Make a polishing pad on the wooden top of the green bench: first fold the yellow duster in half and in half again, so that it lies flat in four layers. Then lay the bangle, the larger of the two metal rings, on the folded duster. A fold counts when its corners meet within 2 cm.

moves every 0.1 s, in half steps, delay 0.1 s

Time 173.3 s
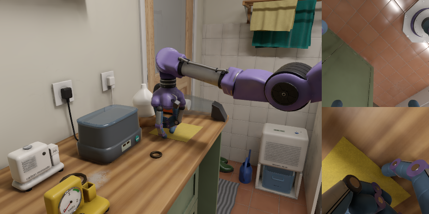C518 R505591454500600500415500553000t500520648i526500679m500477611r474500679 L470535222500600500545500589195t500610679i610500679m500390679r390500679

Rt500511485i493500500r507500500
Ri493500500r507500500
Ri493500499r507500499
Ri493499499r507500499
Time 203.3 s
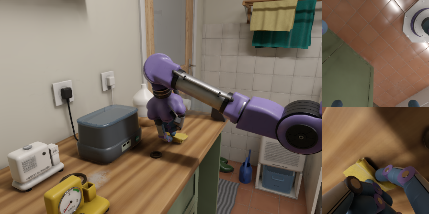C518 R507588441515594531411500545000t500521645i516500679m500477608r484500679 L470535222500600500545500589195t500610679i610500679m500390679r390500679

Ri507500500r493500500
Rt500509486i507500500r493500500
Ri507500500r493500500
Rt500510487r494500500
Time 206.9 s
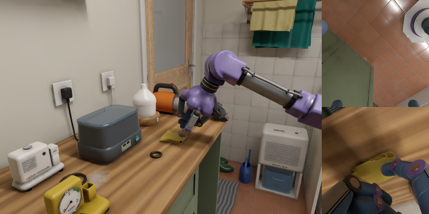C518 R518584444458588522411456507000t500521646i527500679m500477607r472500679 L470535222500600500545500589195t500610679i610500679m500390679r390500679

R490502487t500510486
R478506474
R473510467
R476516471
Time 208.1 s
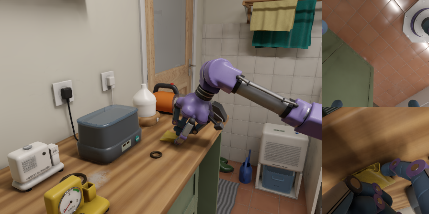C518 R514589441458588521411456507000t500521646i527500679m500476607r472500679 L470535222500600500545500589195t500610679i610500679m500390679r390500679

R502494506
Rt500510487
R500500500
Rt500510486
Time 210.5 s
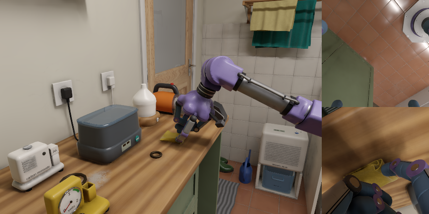C518 R515588442458588521411456507000t500521646i527500679m500476607r472500679 L470535222500600500545500589195t500610679i610500679m500390679r390500679

Rt500510486
hold
hold
R502502503493506500500
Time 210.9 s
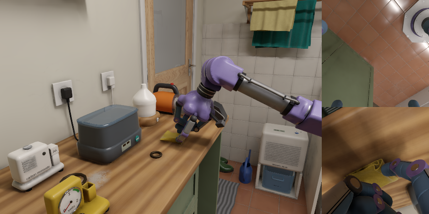C518 R515588442458588521411456507000t500521646i527500679m500476607r472500679 L470535222500600500545500589195t500610679i610500679m500390679r390500679

R505502506487514502500t500509487
R506502508484518502500
R506502508484518502500t500510487
R504506505490512503500
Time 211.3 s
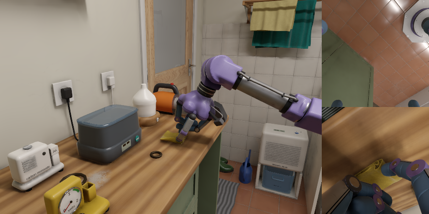C518 R516589443459590516413456524000t500521646i527500679m500476607r472500679 L470535222500600500545500589195t500610679i610500679m500390679r390500679

R501510502
R500510500t500510486
R500508503
hold
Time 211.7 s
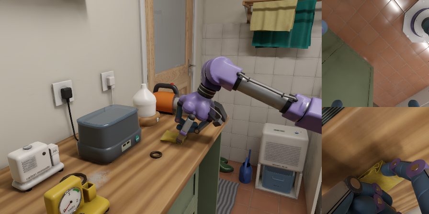C518 R517591444459590516414456524000t500521646i527500679m500476607r472500679 L470535222500600500545500589195t500610679i610500679m500390679r390500679

R500502500
Rt500509487
hold
Rr492500500
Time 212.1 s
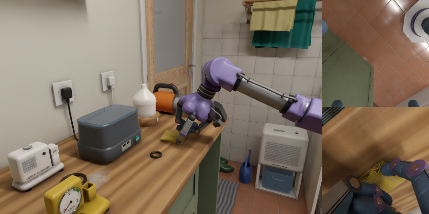C518 R517591444459590516414456524000t500521647i527500679m500476606r472500679 L470535222500600500545500589195t500610679i610500679m500390679r390500679

Rt500510486
Rr492500500
Rt500510486r495500500
hold
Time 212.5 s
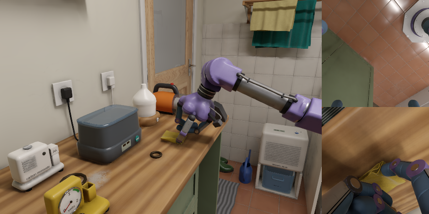C518 R517591444459590516414456524000t500521646i527500679m500476607r464500679 L470535222500600500545500589195t500610679i610500679m500390679r390500679

hold
hold
Rt500509487
hold
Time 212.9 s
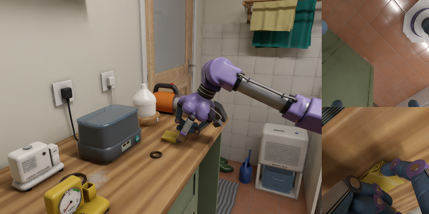C518 R517591444459590516414456524000t500521646i527500679m500476606r463500679 L470535222500600500545500589195t500610679i610500679m500390679r390500679

hold
Rr495500500
hold
Rt500510486
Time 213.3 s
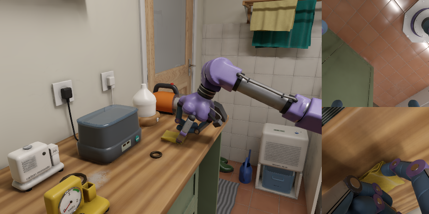C518 R517591444459590516414456524000t500521645i527500679m500476607r459500679 L470535222500600500545500589195t500610679i610500679m500390679r390500679

hold
hold
Rt500509487
hold
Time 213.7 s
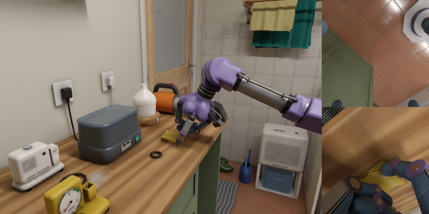C518 R517591444459590516414456524000t500521646i527500679m500476606r458500679 L470535222500600500545500589195t500610679i610500679m500390679r390500679

Rt500510487
Rt500510487
hold
hold
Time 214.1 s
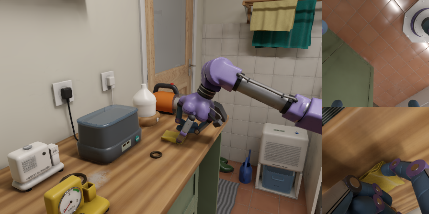C518 R517591444459590516414456524000t500521646i527500679m500476607r458500679 L470535222500600500545500589195t500610679i610500679m500390679r390500679

Rt500509486
hold
R500492500
R499484498502498499500
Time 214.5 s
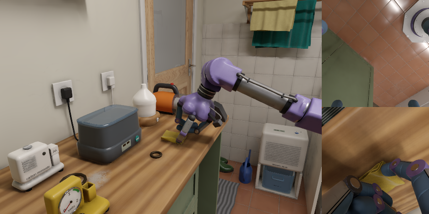C518 R517590444459590516414456524000t500521645i527500679m500476606r458500679 L470535222500600500545500589195t500610679i610500679m500390679r390500679

R498478497510492497500
R496480495519484496500t500510488
R496482495521482495500
R496486495521484495500t500510487
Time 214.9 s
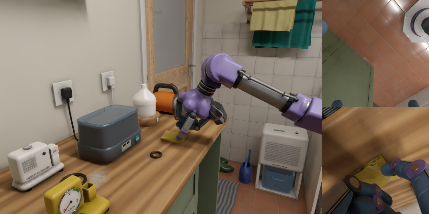C518 R516585443459588523410457509000t500521647i527500679m500476606r458500679 L470535222500600500545500589195t500610679i610500679m500390679r390500679

R498492497513490498500
Rt500509486
hold
hold
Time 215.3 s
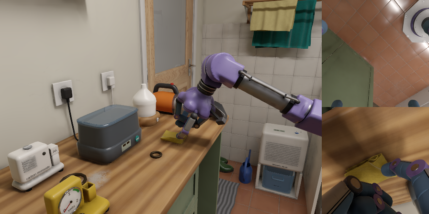C518 R516585443459588525410457505000t500521645i527500679m500476606r458500679 L470535222500600500545500589195t500610679i610500679m500390679r390500679

R506504511
R508506521
R508510521t500510487
R505512514
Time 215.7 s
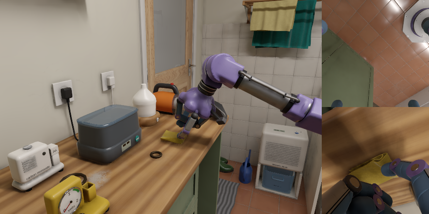C518 R517586446459588525410457505000t500521646i527500679m500476606r458500679 L470535222500600500545500589195t500610679i610500679m500390679r390500679

R502514506t500510487
R500512500
R500506493t500509486
R497502490
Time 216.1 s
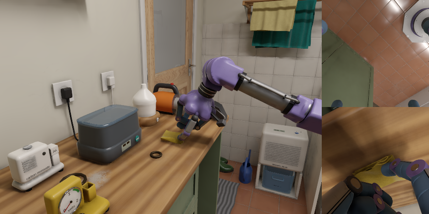C518 R517588446459588525410457505000t500521646i527500679m500476606r458500679 L470535222500600500545500589195t500610679i610500679m500390679r390500679

R497500490
R498500491
hold
Rt500509488m500499505
